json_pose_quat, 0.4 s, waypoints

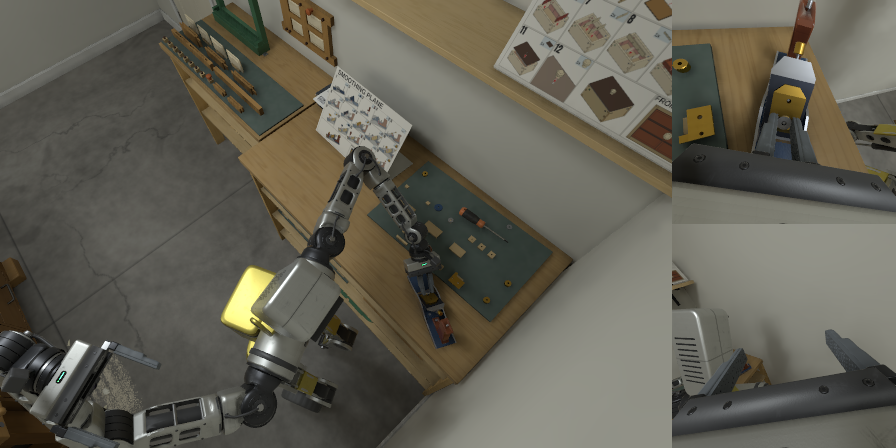R -39 -273 683, 97 6 -24, 8 -99 7, 110. L 365 290 59, 43 -56 -71, -79 -61 0, 19. Base. Camera 314 -164 1321, -23 41 -88, 93 37 -7
{"right": {"position": [-0.039, -0.273, 0.683], "rotation": [0.004, 0.787, 0.052, 0.615], "gripper": 0.110}, "left": {"position": [0.365, 0.290, 0.059], "rotation": [0.168, 0.829, -0.409, 0.343], "gripper": 0.019}, "base": [0.000, 0.000, 0.000]}

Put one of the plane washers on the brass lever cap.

{"left": {"position": [0.366, 0.289, 0.057], "gripper": 0.015}, "base": [0.000, 0.000, -0.001]}
